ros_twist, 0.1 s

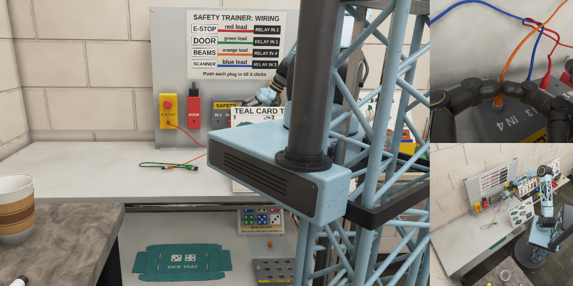R 640 -328 141, 35 37 -86, 40 77 49, 0, tips 0 -13 159, 30 95 176, 0 9 161, -30 95 176. Camera -358 591 474, 77 -56 -30, -58 -81 1

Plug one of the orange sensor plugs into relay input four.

twist: {linear: {x: 0.002, y: -0.006, z: 0.001}, angular: {x: 0.00, y: 0.00, z: 0.00}}
gripper: {position: 0.000}
thumb: {thumb_x: 0.000, thumb_y: 0.000, thumb_z: 0.000}
index: {index_x: 0.000, index_y: 0.000, index_z: 0.000}
middle: {middle_x: 0.000, middle_y: 0.000, middle_z: 0.000}
ring: {ring_x: 0.000, ring_y: 0.000, ring_z: 0.000}
